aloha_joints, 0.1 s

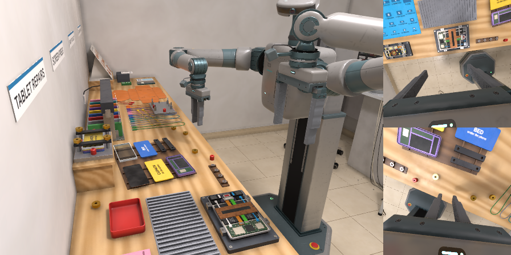R joints 89 34 -87 129 -89 92 -102, 446 -113 876, 0 -1 -100, 30 -95 0, 34. L joints 8 108 14 123 -63 98 -144, 372 475 1070, 0 0 -100, 0 -100 0, 128. Torso joints 614. Base. Camera 829 1059 1361, -27 -88 -39, -96 29 1
[0.131, 1.881, 0.249, 2.148, -1.101, 1.707, -2.513, 1.00, 1.552, 0.591, -1.526, 2.258, -1.560, 1.612, -1.777, 0.26, 0.614, 0.000, 0.000, 0.000]

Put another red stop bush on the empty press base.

[0.133, 1.879, 0.248, 2.149, -1.101, 1.708, -2.512, 1.00, 1.545, 0.396, -1.526, 2.197, -1.571, 1.611, -1.852, 0.26, 0.614, 0.000, 0.000, 0.000]
